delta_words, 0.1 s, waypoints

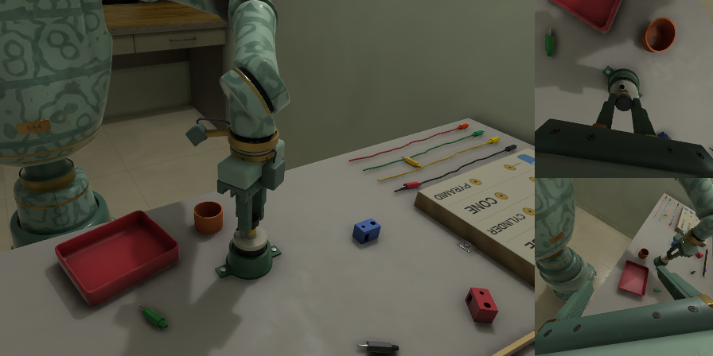R -381 191 448, 52 66 54, 86 -40 -32, 110. L -6 388 485, 1 100 1, 49 -1 87, 27. Base. Camera 484, 3 54 84, 100 -5 0

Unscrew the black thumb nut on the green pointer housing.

R right 0 L right 0 ccw 49 close 27 B500499500
